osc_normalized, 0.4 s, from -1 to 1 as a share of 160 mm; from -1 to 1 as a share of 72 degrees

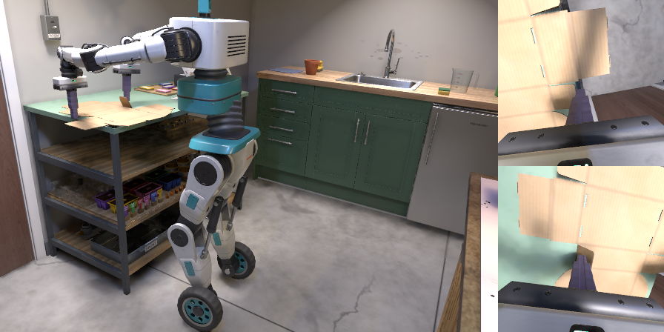R 567 -136 900, 2 9 -100, 18 98 9, 0. L 620 146 866, 0 0 -100, 18 98 0, 0. Base. Camera -658 1364 1307, 33 -87 -37, -93 -37 5

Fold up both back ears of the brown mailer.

[0.012, 0.081, -0.180, 0.076, -0.009, -0.001, 1.00, -0.012, -0.043, 0.082, 0.000, 0.000, 0.000, 1.00, 0.000, 0.000, 0.000]
